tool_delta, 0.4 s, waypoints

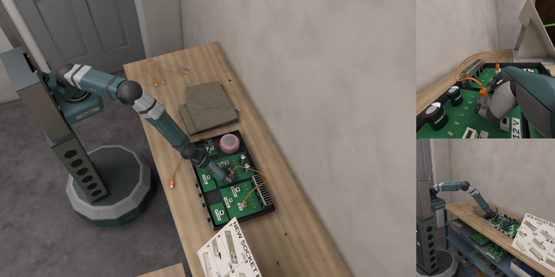R 113 1380 713, 75 63 20, 32 -8 -94, 6, tips 21 31 107, 18 60 109, 6 45 63. Base. Camera 1410, 0 83 55, 100 0 0

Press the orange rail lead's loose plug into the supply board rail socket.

R517502490500500500505t497497499i500506499m500498509 B500500500
